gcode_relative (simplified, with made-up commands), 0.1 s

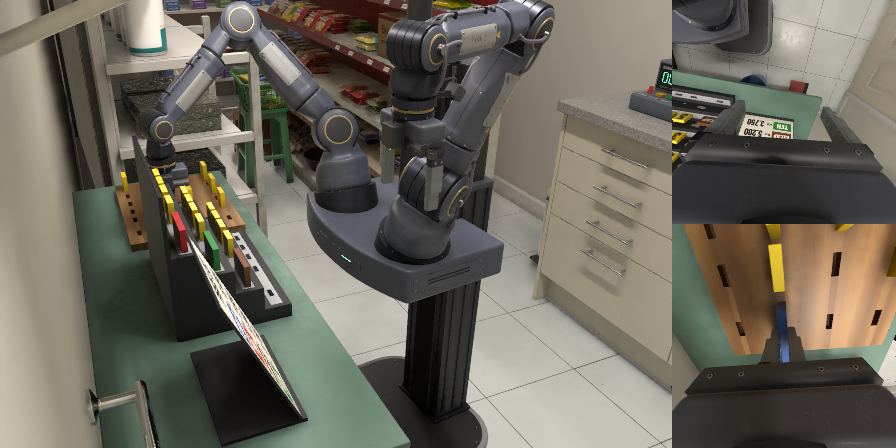R 473 -308 60, 0 0 -100, -99 11 0, 11. L 241 360 331, 0 0 -100, 0 100 0, 110. Base. Camera 788 1098 724, -44 -78 -45, -87 49 0

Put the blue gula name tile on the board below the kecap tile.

T1 G91 G1 X1.2 Y-0.2 Z10.0 A0.0 B0.0 C0.0 S0.0
